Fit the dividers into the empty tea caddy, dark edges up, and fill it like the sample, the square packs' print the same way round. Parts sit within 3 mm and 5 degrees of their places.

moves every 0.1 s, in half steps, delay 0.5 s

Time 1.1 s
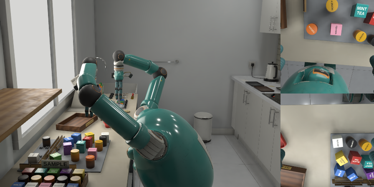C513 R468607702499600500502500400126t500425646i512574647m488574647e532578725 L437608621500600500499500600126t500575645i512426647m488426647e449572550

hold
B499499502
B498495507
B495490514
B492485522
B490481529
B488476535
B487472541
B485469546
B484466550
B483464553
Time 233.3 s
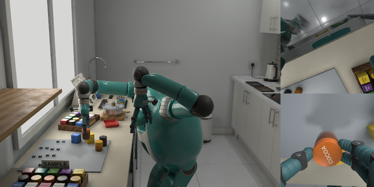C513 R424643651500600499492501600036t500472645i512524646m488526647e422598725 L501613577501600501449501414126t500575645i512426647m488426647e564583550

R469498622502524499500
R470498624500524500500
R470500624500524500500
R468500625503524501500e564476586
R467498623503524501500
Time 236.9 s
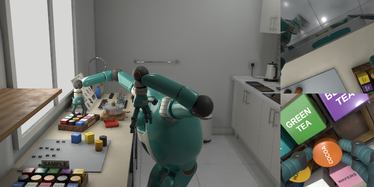C513 R390665777500600500570500571036t500472645i512524646m488526647e460593802 L501613577501600500449501414126t500575645i512426647m488426647e564583550

hold
R502502499
R500504500
R501504502
hold
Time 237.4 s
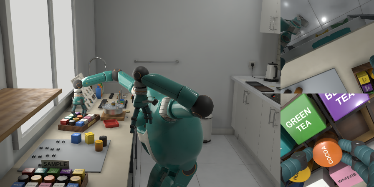C513 R390665777500600500570500572036t500472645i512524646m488526647e460593802 L501613577501600500449501414126t500575645i512426647m488426647e564583550

R502504499
hold
Rt500511497i500491497m500490497
Rt500504499i500497499m500497499
Rt500499500i500501500m500501500
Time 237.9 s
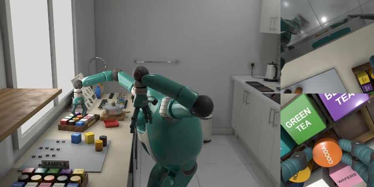C513 R390665777500600500570500571036t500472645i512524646m488526647e460593802 L501613577501600500449501414126t500575645i512426647m488426647e564583550

Rt500498500i500502500m500502500
Rt500497500i500503500m500503500
Ri500503500m500503500
Rt500498500
Rt500499500i500504500m500502500
Rt500501500
Rt500501500
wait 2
R500486500
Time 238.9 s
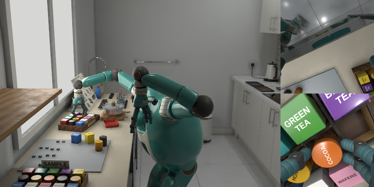C513 R391666777500600500570500572043t500468645i512527646m488530646e460593802 L501613577501600500449501414126t500575645i512426647m488426647e564583550

R500470500
R502450499
R505440493500496500500
R517456469500486500500
R529480442500474500500
R542494418500462500500t500499500
R552498398500452500500
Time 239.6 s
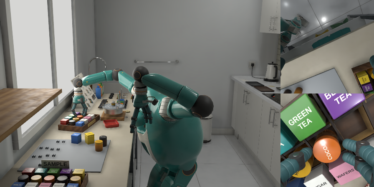C513 R391661777500600500570500571045t500468645i512531646m488531646e460592802 L501613577501600500449501414126t500575645i512426647m488426647e564583550

R557500391500450500500e489498493
R556500389499450498500
R557500388499450498500
R558502390499450498500
R556502389499450498500
